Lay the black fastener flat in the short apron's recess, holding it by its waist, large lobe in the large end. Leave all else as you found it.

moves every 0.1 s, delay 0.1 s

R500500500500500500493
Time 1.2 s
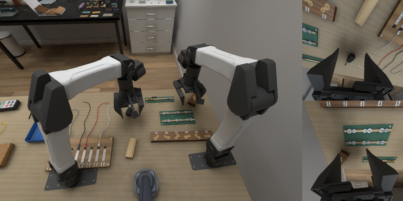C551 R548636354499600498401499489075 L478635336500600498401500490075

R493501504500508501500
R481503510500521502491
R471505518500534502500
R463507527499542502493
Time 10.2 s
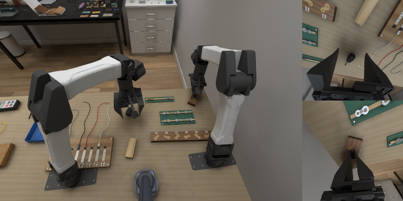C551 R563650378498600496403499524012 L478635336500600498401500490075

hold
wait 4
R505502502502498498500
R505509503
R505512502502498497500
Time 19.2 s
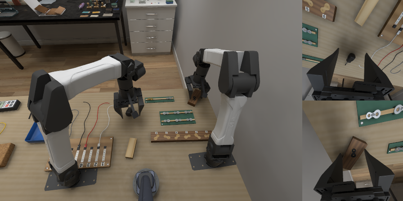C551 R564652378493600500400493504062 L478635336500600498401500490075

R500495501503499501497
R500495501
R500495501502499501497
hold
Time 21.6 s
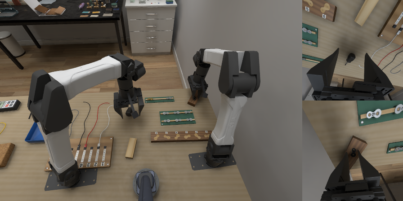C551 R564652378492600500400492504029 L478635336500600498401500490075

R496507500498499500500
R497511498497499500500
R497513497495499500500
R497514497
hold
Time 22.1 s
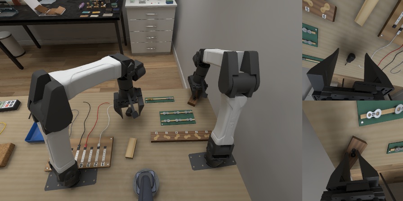C551 R564653378493600500400493503026 L478635336500600498401500490075

hold
R498506500
hold
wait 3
R498506500498500500497
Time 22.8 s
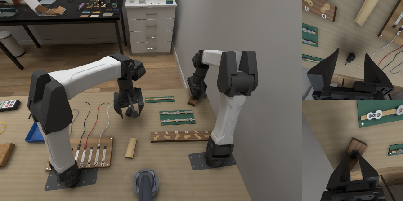C551 R564655377493600497400493503026 L478635336500600498401500490075

hold
R498506500498500500497
hold
R497506500498500500497
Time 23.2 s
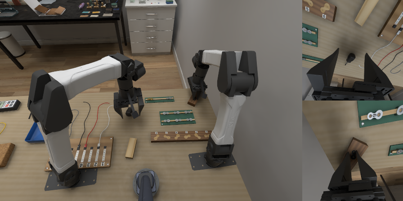C551 R564655377493600497400493503020 L478635336500600498401500490075

hold
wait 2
R499502500499500500505
R500499499500500500500
R501498499
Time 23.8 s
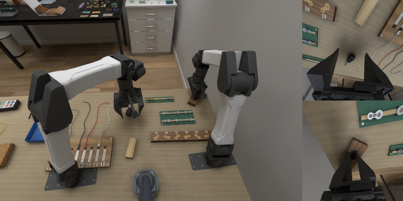C551 R564655377493600497400493503021 L478635336500600498401500490075

R501497499
R501487495499500500500
R501476491497500500513
R501465491498500500500
R501456496501500500540
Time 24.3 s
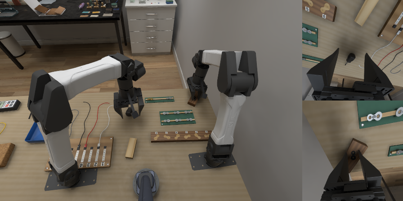C551 R564654376493600495400493504035 L478635336500600498401500490075

R500454501504500500500
R500456504505500500500
R500464505504500500500
R500473505503500500500
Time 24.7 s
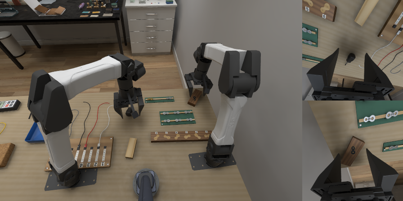C551 R564644376493600497400493504075 L478635336500600498401500490075

hold
hold
hold
R500492500502500500500
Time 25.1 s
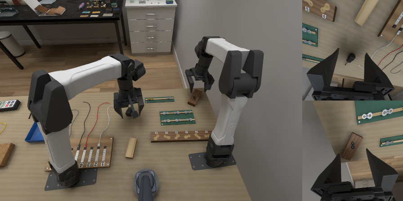C551 R564639378493600498400493503075 L478635336500600498401500490075

hold
hold
hold
hold
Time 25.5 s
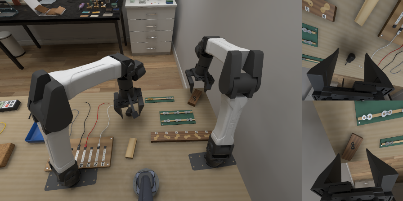C551 R564639377493600498400493503075 L478635336500600498401500490075

hold
hold
hold
hold
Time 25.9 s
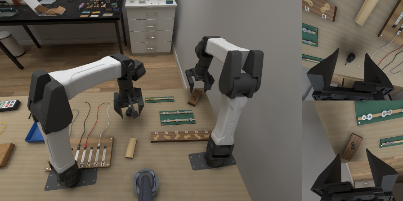C551 R564639377493600498400493503075 L478635336500600498401500490075

done
